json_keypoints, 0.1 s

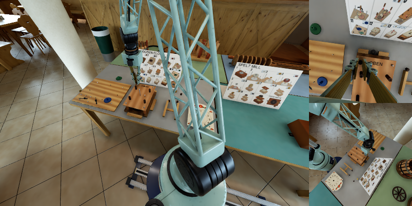R 726 -46 118, 0 -1 -100, -72 -69 1, 15. Base. Head -30 50. Camera 47 172 671, 55 -32 -77, -50 -87 0
{"arm": {"points": [726.6, -44.9, 238.4, 739.2, -33.5, 118.3, 713.7, -57.9, 118.5]}, "base": [0.0, 0.0, 0.000], "head": [-0.520, 0.881]}

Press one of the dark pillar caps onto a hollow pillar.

{"arm": {"points": [726.5, -44.8, 232.4, 736.7, -35.8, 112.3, 716.1, -55.5, 112.5]}}
